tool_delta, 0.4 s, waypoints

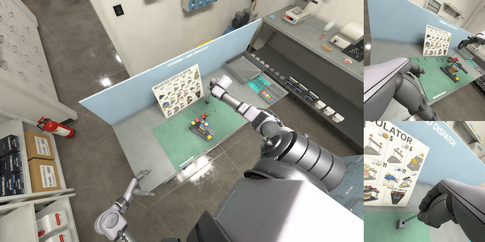R 232 765 606, 0 100 0, -6 0 100, 7, tips 15 36 124, 21 57 125, 5 60 125, -12 43 56, -28 40 51. L -165 718 -37, 82 55 16, 32 -21 -92, 96, tips 15 12 123, 26 -105 124, 5 -106 125, -16 -106 122, -40 -102 103. Base. Head -48 66. Camera 962, 0 91 41, 100 0 0

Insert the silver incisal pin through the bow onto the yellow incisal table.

R500500498500500500493t502517494i499492497m500491496r500500500l500499500 L500500500i500500500m500500500 B498500500
